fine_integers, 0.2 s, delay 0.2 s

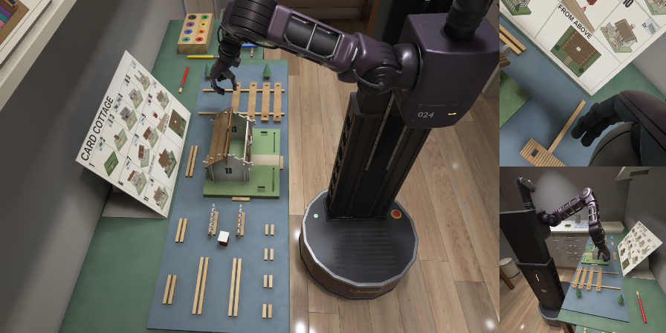R -138 -537 131, 1 31 -95, -6 -95 -31, 29, tips 13 18 105, 20 60 106, 6 61 106, -8 34 55, -18 33 49. Base. Camera 740 -430 877, -60 -4 -80, 0 100 -5
-13756,-53679,13082,-28253,877,-62,2928,1271,1829,10466,2032,5969,10550,582,6066,10571,-845,3414,5508,-1822,3296,4941,0,0,0

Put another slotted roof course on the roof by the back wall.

-17066,-52702,9299,-29848,911,49,2971,1285,1837,10468,2040,5984,10547,580,6028,10569,-845,3410,5476,-1809,3298,4902,13,16,2
